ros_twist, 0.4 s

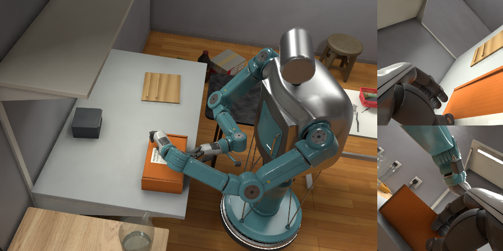R 506 57 851, 73 6 -68, 68 6 73, 14, tips 15 32 125, 21 61 126, 4 62 125. L 634 -32 896, 14 -48 -86, -24 83 -50, 20, tips 15 -31 123, 21 -67 125, 4 -66 125. Base. Camera 862 918 2054, -24 -65 -73, -96 25 10

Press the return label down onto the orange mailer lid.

right_twist: {linear: {x: 0.000, y: 0.000, z: 0.000}, angular: {x: 0.00, y: 0.00, z: 0.00}}
right_gripper: {position: 0.015}
right_thumb: {thumb_x: 0.000, thumb_y: 0.000, thumb_z: 0.000}
right_index: {index_x: 0.000, index_y: 0.000, index_z: 0.000}
right_middle: {middle_x: 0.000, middle_y: 0.000, middle_z: 0.000}
left_twist: {linear: {x: -0.118, y: 0.040, z: -0.001}, angular: {x: 0.00, y: 0.00, z: 0.00}}
left_gripper: {position: 0.027}
left_thumb: {thumb_x: 0.001, thumb_y: 0.007, thumb_z: 0.003}
left_index: {index_x: 0.000, index_y: 0.000, index_z: 0.000}
left_middle: {middle_x: 0.000, middle_y: 0.000, middle_z: 0.000}
cmd_vel: {linear: {x: 0.000, y: 0.000}, angular: {z: 0.000}}
